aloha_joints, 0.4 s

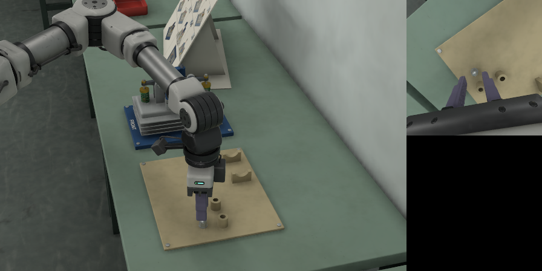R joints -28 94 99 119 91 80 -52, 606 -218 904, 0 1 -100, 62 78 1, 32. Torso joints 690. Base. Camera 82 -1001 1695, 47 69 -55, 83 -56 -1
[-0.482, 1.640, 1.729, 2.069, 1.588, 1.405, -0.909, 0.29, 0.690, 0.000, 0.000, 0.000]

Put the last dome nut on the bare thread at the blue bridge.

[-0.478, 1.605, 1.778, 2.053, 1.632, 1.372, -0.913, 0.29, 0.690, 0.000, 0.000, 0.000]
